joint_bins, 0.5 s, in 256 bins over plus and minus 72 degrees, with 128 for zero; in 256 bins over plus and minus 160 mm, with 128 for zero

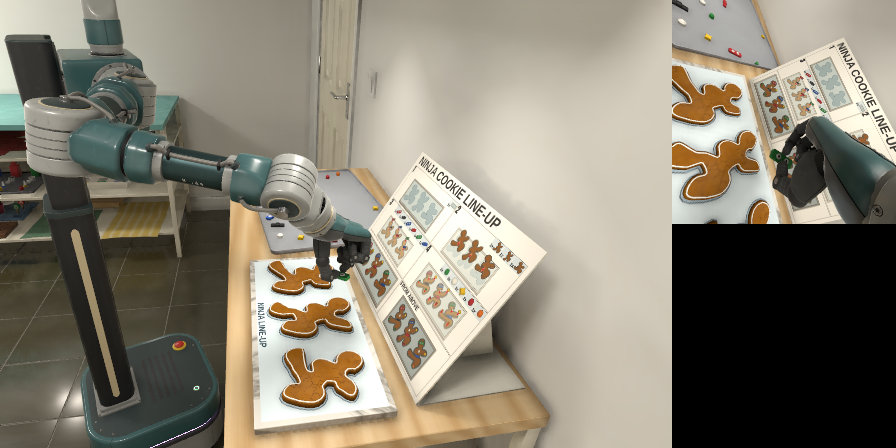R joints 79 116 -89 81 126 -55 -71, 288 -669 123, 8 -18 -98, 94 35 1, 3, tips 18 33 107, 19 58 108, 6 45 65, -10 42 58, -22 41 52. Torso joints 687. Base. Camera -67 -1187 554, 48 74 -46, 85 -52 5

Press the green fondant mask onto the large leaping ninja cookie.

140 114 104 86 146 123 101 0 128 128 128 128 128 128 128 128 128 128 128 128 128 128 128 128 128 128 128
